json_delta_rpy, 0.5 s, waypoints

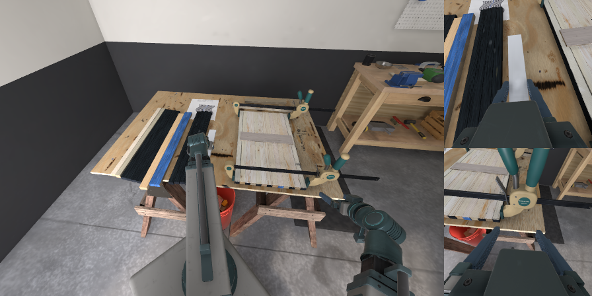R 585 88 90, 54 54 -64, 71 -70 0, 80. L 366 644 64, 47 47 -75, 70 -71 0, 39. Camera 11 66 708, 44 57 -69, 79 -61 0

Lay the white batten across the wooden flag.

{"right": {"position": {"x": 0.0, "y": 0.0, "z": -0.1}, "rotation": {"roll": 0.1, "pitch": 0.0, "yaw": 0.0}}, "left": {"position": {"x": 86.2, "y": -50.1, "z": -0.3}, "rotation": {"roll": 0.1, "pitch": 0.3, "yaw": -34.3}, "grip": 0.33}}
